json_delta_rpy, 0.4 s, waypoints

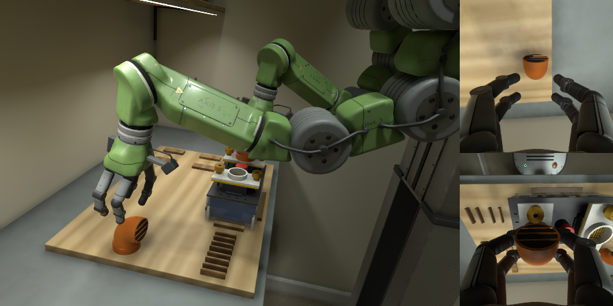R 352 -61 159, 17 3 -99, -2 100 3, 27, tips 21 -19 143, 18 24 145, -18 23 145, -18 -23 145. L 550 255 123, 17 -2 -98, 13 99 0, 54, tips 18 35 147, 18 -34 146, -18 -35 146, -18 35 146. Base. Camera 277 735 473, 14 -91 -39, -98 -19 10

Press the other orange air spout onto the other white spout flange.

{"right": {"position": {"x": 0.3, "y": 0.2, "z": 2.3}, "rotation": {"roll": -0.8, "pitch": -0.1, "yaw": -0.1}, "grip": 0.10, "thumb": {"thumb_x": -2.9, "thumb_y": 40.0, "thumb_z": -26.1}, "index": {"index_x": 0.0, "index_y": -57.1, "index_z": -46.8}, "middle": {"middle_x": 0.0, "middle_y": -56.1, "middle_z": -46.9}, "ring": {"ring_x": 0.0, "ring_y": 56.9, "ring_z": -45.8}}, "left": {"position": {"x": -1.1, "y": -0.7, "z": -16.3}, "thumb": {"thumb_x": 0.0, "thumb_y": 0.5, "thumb_z": -0.7}, "index": {"index_x": 0.0, "index_y": -0.1, "index_z": 0.1}, "middle": {"middle_x": 0.0, "middle_y": 0.5, "middle_z": -0.3}, "ring": {"ring_x": 0.0, "ring_y": 0.2, "ring_z": -0.5}}, "base": {"forward": 0.4, "left": -0.1, "turn_left": 0.0}}
